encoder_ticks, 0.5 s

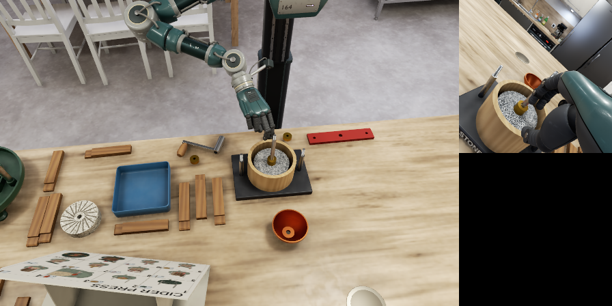R joints 45 71 -74 133 8 -45 70, 469 -136 147, 34 14 -93, 88 32 36, 34, tips 15 22 124, 23 72 125, 6 71 125, -10 40 66, -21 39 60. Torso joints 848. Base. Camera 1123 -265 903, -61 2 -79, 7 100 -3
2565,2851,1210,3566,2140,1534,2844,34,15,22,124,23,72,125,6,71,125,-10,40,66,-21,39,60,848,0,0,2048

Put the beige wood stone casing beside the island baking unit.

2530,2841,1185,3534,2059,1562,2889,36,15,21,124,24,72,125,6,72,125,-10,40,67,-21,39,60,847,0,0,2048
